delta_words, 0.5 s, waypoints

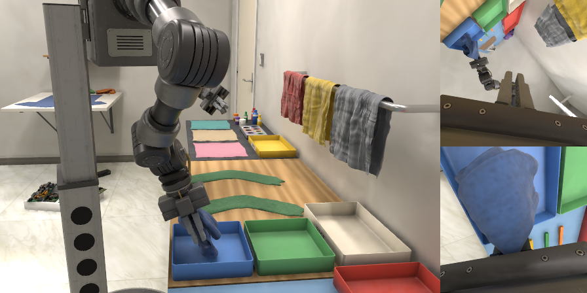R -47 450 785, 35 94 -5, 93 -34 15, 8. L 14 230 1298, 35 18 -92, 61 -79 7, 8. Base. Camera 537, 0 28 96, 100 -1 0

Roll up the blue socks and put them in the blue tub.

R right 13 down 26 away 2 tipaway 0 close 3 L open 1 B500500500
